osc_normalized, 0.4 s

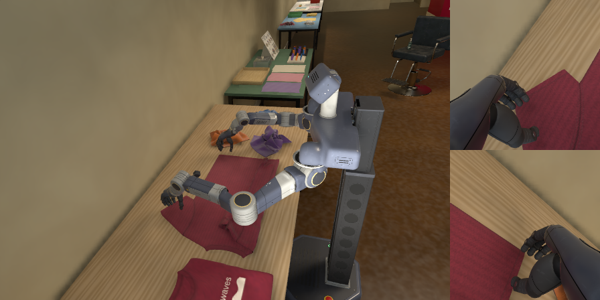R 581 -229 885, 0 0 -100, 100 1 0, 46, tips 15 16 125, 21 77 125, 4 78 125, -13 77 122, -28 79 110. L 666 272 885, -1 0 -100, -89 46 1, 46, tips 15 -16 125, 21 -77 126, 4 -77 125, -12 -78 122, -27 -80 109. Base. Camera 70 1124 1801, 30 -79 -54, -95 -30 -9

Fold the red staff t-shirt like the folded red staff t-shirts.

[0.140, -0.005, -0.079, 0.000, 0.000, 0.000, 0.04, 0.000, 0.000, 0.000, 0.000, 0.000, 0.000, 0.000, 0.000, 0.000, 0.000, 0.000, 0.000, 0.000, 0.000, 0.000, 0.283, -0.125, -0.077, -0.010, 0.001, -0.137, 0.04, 0.000, 0.000, 0.000, 0.000, 0.000, 0.000, 0.000, 0.000, 0.000, 0.000, 0.000, 0.000, 0.000, 0.000, 0.000, 0.000, 0.000, 0.000]
